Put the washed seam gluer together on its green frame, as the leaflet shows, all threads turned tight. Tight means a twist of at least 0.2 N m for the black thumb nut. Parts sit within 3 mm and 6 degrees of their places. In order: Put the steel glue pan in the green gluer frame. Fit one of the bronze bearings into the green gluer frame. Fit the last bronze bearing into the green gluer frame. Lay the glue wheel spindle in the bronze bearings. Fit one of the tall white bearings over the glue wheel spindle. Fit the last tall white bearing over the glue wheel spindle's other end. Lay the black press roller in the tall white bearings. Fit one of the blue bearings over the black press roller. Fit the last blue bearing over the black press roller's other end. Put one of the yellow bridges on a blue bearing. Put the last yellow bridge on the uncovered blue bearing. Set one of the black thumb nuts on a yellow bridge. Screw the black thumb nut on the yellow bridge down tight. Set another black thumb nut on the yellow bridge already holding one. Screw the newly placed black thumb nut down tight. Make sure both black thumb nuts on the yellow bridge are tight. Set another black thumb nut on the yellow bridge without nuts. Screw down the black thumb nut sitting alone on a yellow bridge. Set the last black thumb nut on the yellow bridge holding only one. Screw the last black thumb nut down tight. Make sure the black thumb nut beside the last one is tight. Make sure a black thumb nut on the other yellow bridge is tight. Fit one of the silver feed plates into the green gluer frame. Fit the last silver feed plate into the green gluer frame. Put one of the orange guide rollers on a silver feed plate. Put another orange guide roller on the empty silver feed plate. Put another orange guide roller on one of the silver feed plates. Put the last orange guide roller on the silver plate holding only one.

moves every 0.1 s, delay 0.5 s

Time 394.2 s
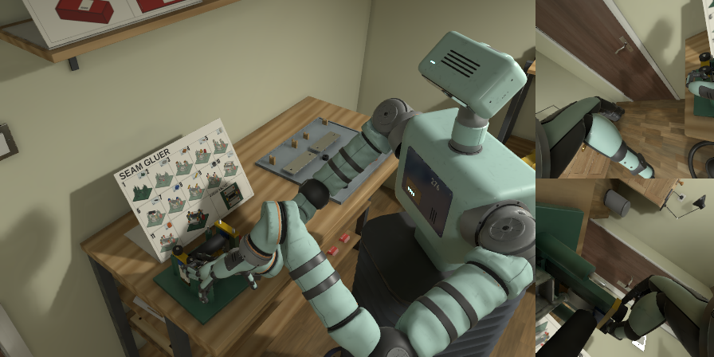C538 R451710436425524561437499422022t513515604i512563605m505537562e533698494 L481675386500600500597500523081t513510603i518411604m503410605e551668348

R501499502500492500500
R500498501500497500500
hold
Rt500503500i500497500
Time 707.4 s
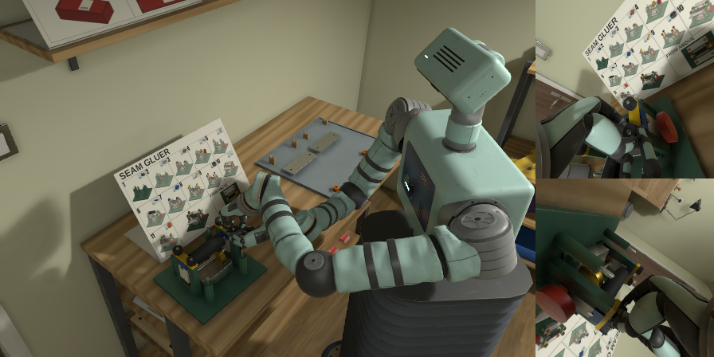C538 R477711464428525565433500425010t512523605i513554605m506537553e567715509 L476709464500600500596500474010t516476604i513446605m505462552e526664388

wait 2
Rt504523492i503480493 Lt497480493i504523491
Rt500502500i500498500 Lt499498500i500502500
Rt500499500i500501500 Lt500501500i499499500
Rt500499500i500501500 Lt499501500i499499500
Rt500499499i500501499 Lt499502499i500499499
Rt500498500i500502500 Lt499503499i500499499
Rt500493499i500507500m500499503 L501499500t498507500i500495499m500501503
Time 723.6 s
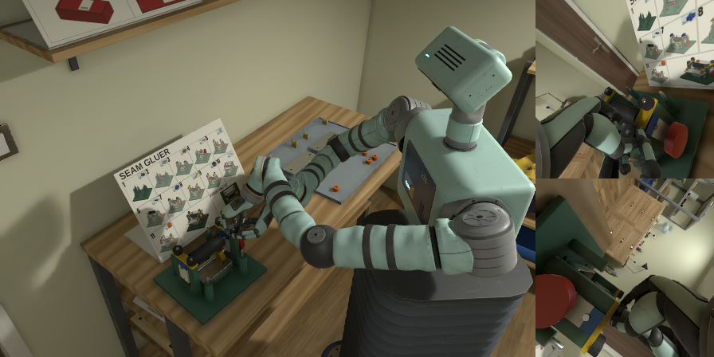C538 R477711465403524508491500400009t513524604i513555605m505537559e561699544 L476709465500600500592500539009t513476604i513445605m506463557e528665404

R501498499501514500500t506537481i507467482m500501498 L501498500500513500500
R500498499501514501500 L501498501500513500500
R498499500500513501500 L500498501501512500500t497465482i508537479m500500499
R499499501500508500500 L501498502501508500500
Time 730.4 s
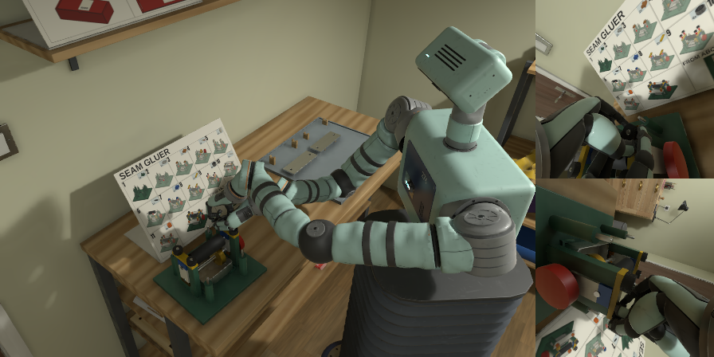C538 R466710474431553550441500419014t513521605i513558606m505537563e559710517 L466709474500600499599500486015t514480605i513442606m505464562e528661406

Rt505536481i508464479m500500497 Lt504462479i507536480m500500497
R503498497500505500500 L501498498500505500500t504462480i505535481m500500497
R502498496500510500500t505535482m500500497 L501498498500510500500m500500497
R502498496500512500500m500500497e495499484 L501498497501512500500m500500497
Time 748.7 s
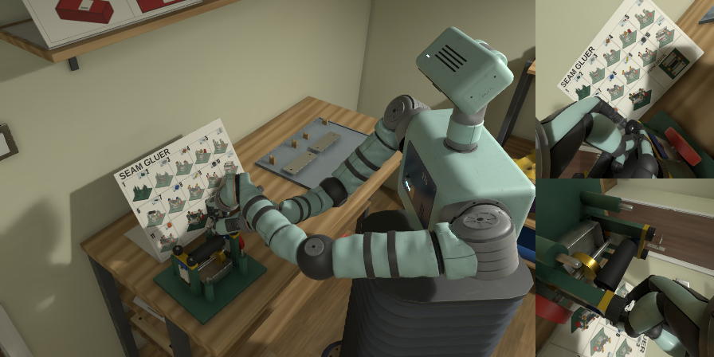C538 R466710471468553578408501462008t514524604i514550604m505540554e549704499 L465709472499600500577500437006t516473604i512445605m506462553e527663399

R501499504t503532483i506471483
hold
hold
Rt502529485i505473485 Lt500482493i504520492
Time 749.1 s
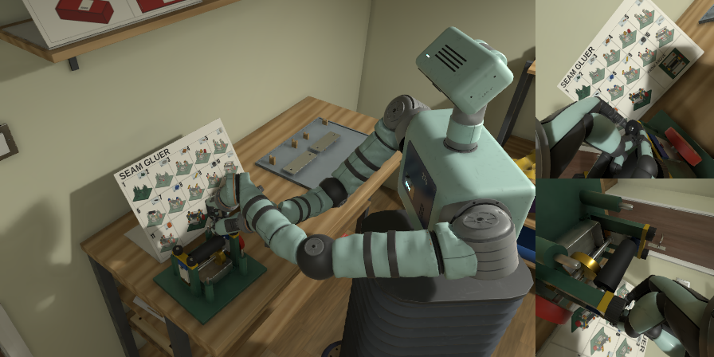C538 R466710471469553579407501463006t515526603i513550604m505540553e549704498 L464709472499600499578501437005t514472604i513447605m506462553e527663399

Rt500515495i502487495m500498503 Lt501500500i500501500
Rt498496501i500506501m500497507 Lt500501500i499500500
Rt498489501i499513501m500498509 Lt499501499i498500499
R500499505t498488501i499514501m500499509 Lt499501499i500500499
Rt498489501 Lt499502499i500499499
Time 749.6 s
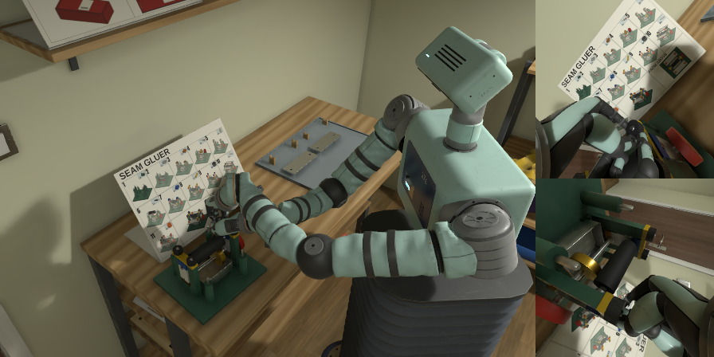C538 R466710471469552579407502463006t515526603i514550604m505540553e549703498 L464709472499600499578500438005t513473604i513447605m506462553e527663399

Rt499496500i500503500m499499505 Lt499509500i500493500m500501503
Rt499500500 Lt500511501i501491500m500501506
Rt500502500i500499500 Lt499511501i501495500m500501506
Lt498508500i500499500m499500505
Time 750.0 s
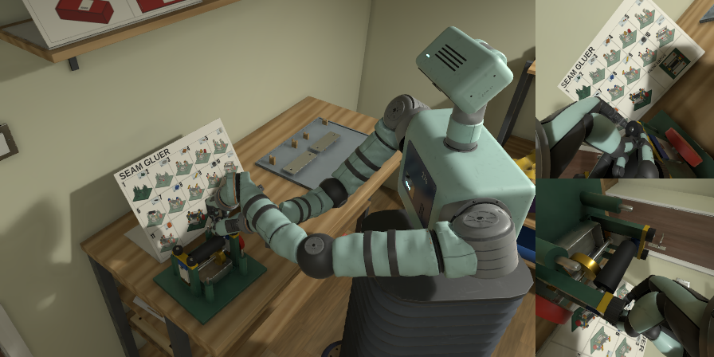C538 R466710471469552579407501463015t514520604i513558605m506537559e549703498 L465709473499600499578500437010t514475604i512443606m506462553e527663399

Li500501500m499500504
Li500501500
Rm500500501 L501499499t498501500
Lt497500500
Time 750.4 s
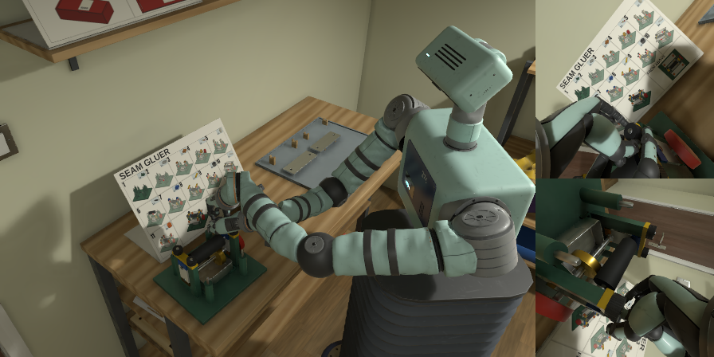C538 R466710472469553579407501463023t512514604i513564605m505536564e549703499 L465709474499600499578500437021t514483604i513436605m506464557e527663399

Rm501500500
R501499501 L502498500t497499500
R500499503499500501500 L503498501501501499500t498498500
R500497504 L503496501501502499500
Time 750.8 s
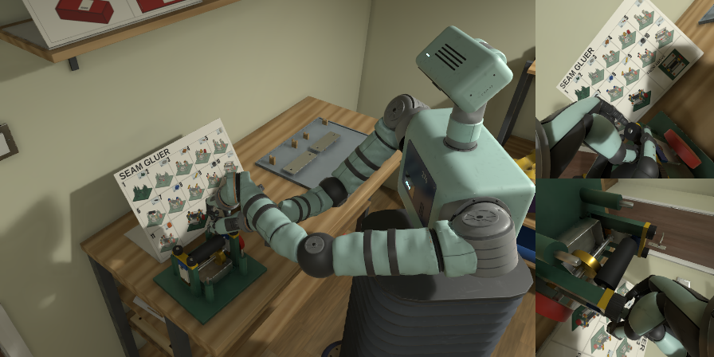C538 R466710472469553579407501463022t512516605i513564605m505536564e549703499 L465709473499600499578500437026t514488604i513436605m505464562e527663399

R501493502 L502492500t499498500
R501489501m500499500 L502488500t499498500
R501486500 L502486500
R501485498501496501500m499499500 L501485498500497500500
R501487496503491502500m499500499 L500486495500491500500
R500491493504488502500 L498490492500488500500t499499500
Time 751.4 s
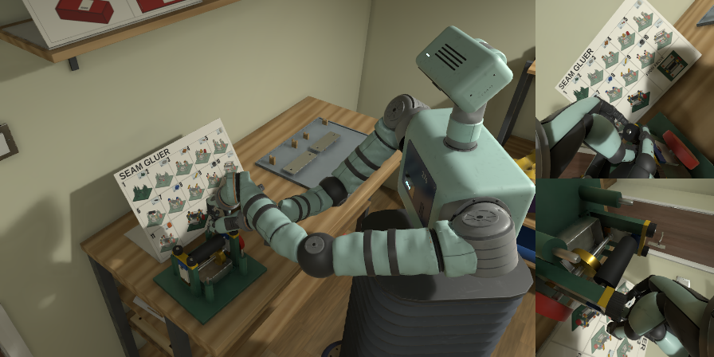C538 R466710473468553579407500463022t512516605i513563605m506537563e549704499 L466709474500600500577500436024t512486604i513436605m505464562e527663399

R499495489504486502500 L496495488500487500500
R497498485504486503500 L495498484500486500500
R495499481504486503500 L493499480500486500500t499498500
R493499477503486503500 L492498476500487500500
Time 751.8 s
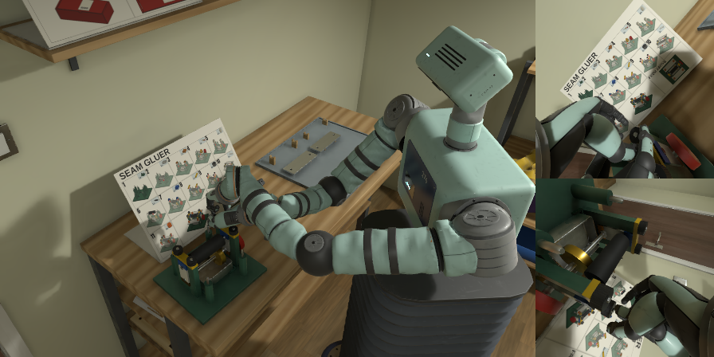C538 R466704473465552578409500459021t512516605i513563605m505536563e548703501 L465703473500600500579500439022t512485604i513436605m505464562e526660398

R492500475503486503500e487488507 L491498474500487500500
R492499474503486503500m501499500 L491498473500487500500
R492499474503486503500 L491498473500487500500t500499500
R492500474503486504500 L490498473500487500500
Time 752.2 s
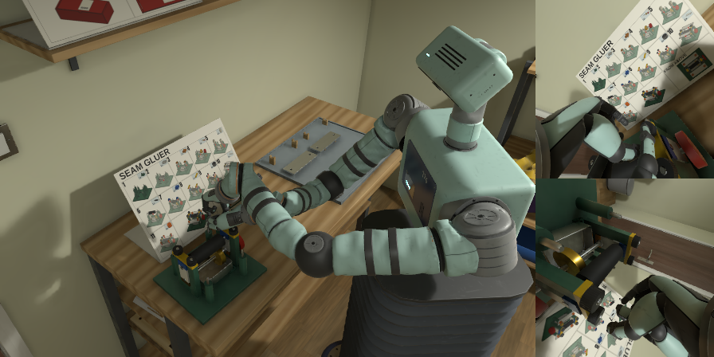C538 R464703467448546572419500441022t512516605i513563605m505537562e546701506 L463702468500600500590500457023t512485604i513436605m505464562e525660395

R492500475502486504500 L490498473500487500500
R492500476502486504500 L491499474499487500500
R492500478502486504500 L492500476499486500500
R493501481502485504500 L493501479500486500500t499500500
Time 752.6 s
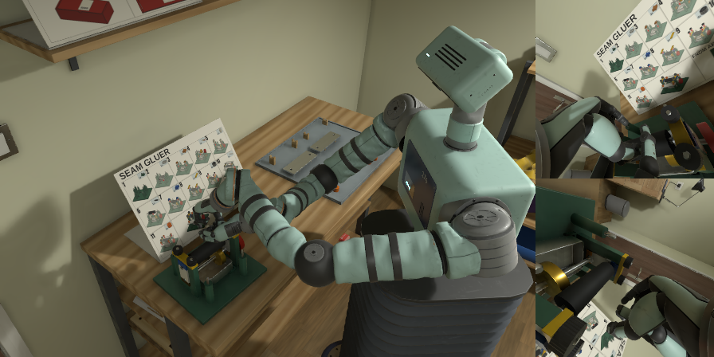C538 R459703456432540562433500426022t512516605i513563605m505537562e541696507 L459702456500600500597500476021t512484605i513436605m505464562e525660389

R495502484501485504500 L495502483500487500500e499497500
R497503488501486504500m499500500 L496502487500487500500t500501500
R498504493501486504500 L498503491500487500500
R499504497501489503500 L500503496500490501500
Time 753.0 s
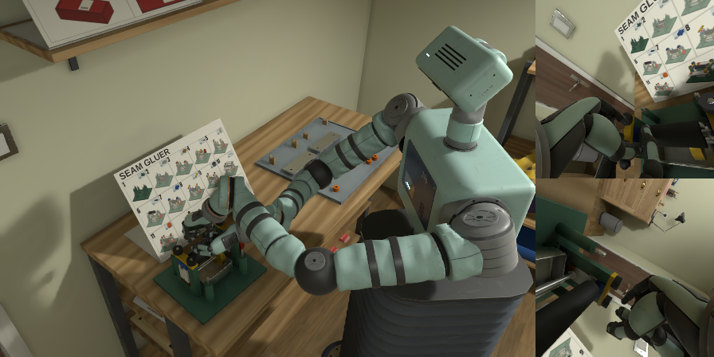C538 R455703444418533548450500414021t512516605i513563605m506536562e536692508 L454702445500600500600500497021t513483605i513436605m505464562e525660385

L501500498499495501500
hold
hold
hold
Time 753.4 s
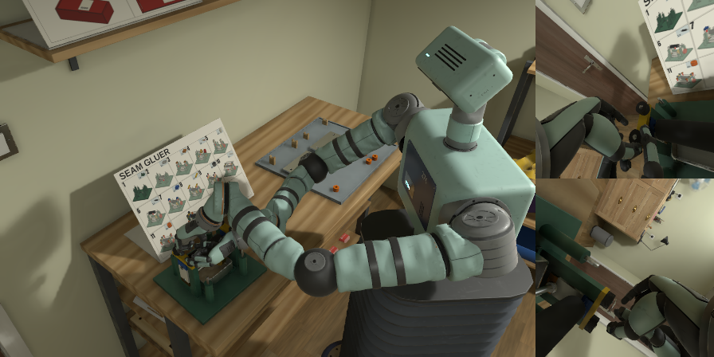C538 R452705437408526530469500405021t512516605i513563605m505536562e534688511 L451703437500600500598500518021t512484605i513436605m505464562e525659386

hold
hold
hold
hold
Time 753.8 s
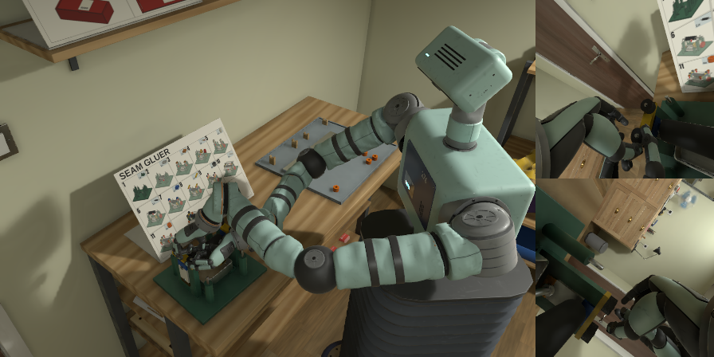C538 R452706437406524524476500403021t512516605i513563605m505536562e533687513 L451704437500600500597500525022t513484605i513436605m505464562e525660387

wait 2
R501502500 L501502500
R501505500 L501506501
R501506500 L502506500
R502505500e500499499 L502505500
R502504500 L501504500
R501503500 L501503499
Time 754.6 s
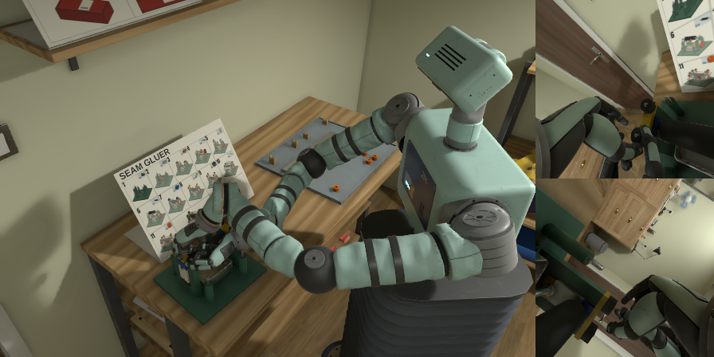C538 R452706437406524524476500403021t512516605i513563605m505536562e533687513 L451704437500600500597500524022t513484605i513436605m505464562e525660387

R501502500 L502502499
R501501500
L501499500
L501499500
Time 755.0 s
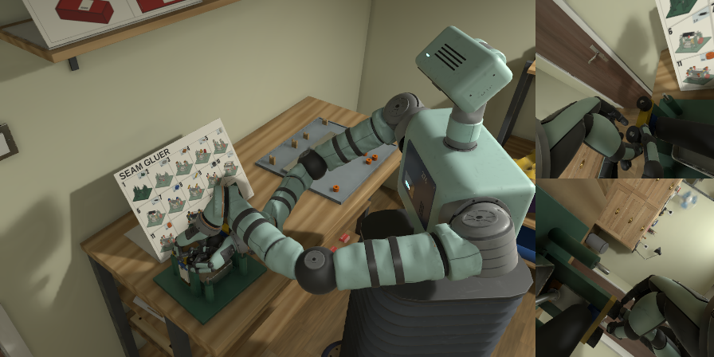C538 R452709437406524524476500403021t512516605i513563605m505536562e534688512 L451708437500600500597500524022t513484605i513436605m505464562e525661388

hold
hold
Ri500499500 Li500501500
hold
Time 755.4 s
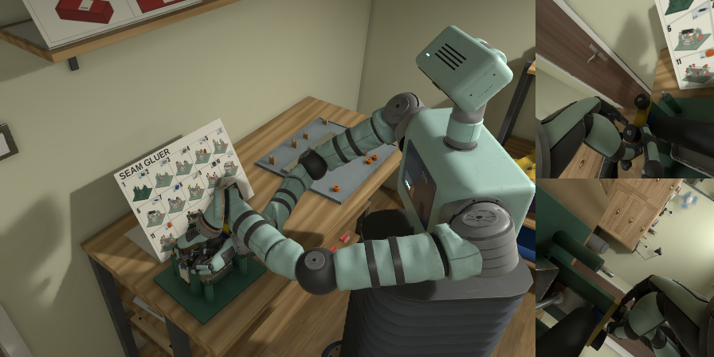C538 R452711437406524524476500403021t512516605i513563605m505536562e534688512 L451709437500600500597500524022t513484605i513436605m505464562e525662388

Rt500505500i500496500 Lt500495500i500505500
Ri500496500
Rt500505500i500496500 Lt500495500i500505500
Rt500505500i500496500 Lt500495500i500505500
Rt500505500i500496500 Lt500495500i500505500
Rt500500499i500496500 Lt500501500i500505500
Ri500496500 Lt501493498i501507498
Rt501515496i501487497m500501499 Lt502477492i503521492m500500498
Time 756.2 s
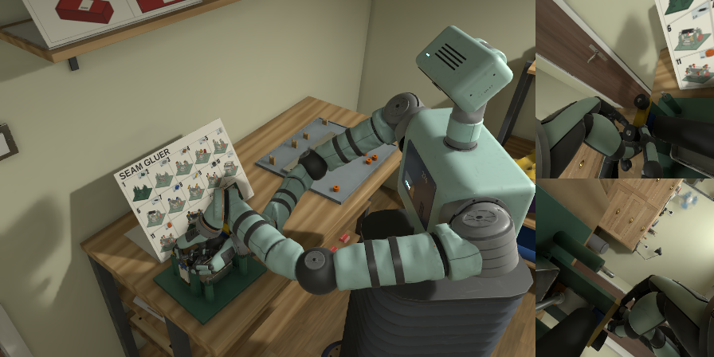C538 R452711437406524524476500403016t513519605i513560605m505536562e534688512 L451709437500600500597500524016t513480605i513441605m505464562e525662388

Rt503530489i504475489m501500498 Lt504465483i506532483m500500497
Rt505539481i507466481m501500497 Lt504462481i506534481
R502498499500502500500 L502498500500503500500m500500497
R502498498500508500500t505538480i507466481m500500497 L501498500500508500500i507535480
